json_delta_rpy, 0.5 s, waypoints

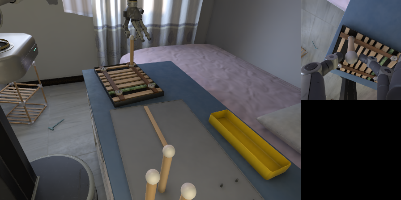R 615 499 1022, 0 0 -100, 56 -83 0, 40, tips 0 -33 176, 30 123 159, 0 31 178, -30 124 157. Base. Camera 406 -676 1366, 25 78 -57, 96 -25 7

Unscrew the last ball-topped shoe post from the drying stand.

{"arm": {"position": {"x": 0.7, "y": -0.7, "z": -0.1}, "rotation": {"roll": 0.0, "pitch": -0.3, "yaw": -59.5}, "thumb": {"thumb_x": 0.0, "thumb_y": 0.2, "thumb_z": 0.0}, "index": {"index_x": 0.0, "index_y": 2.1, "index_z": -2.0}, "middle": {"middle_x": 0.0, "middle_y": 0.1, "middle_z": -0.1}, "ring": {"ring_x": 0.0, "ring_y": -0.5, "ring_z": 0.1}}, "base": {"forward": 0.1, "left": 0.0, "turn_left": 0.0}}
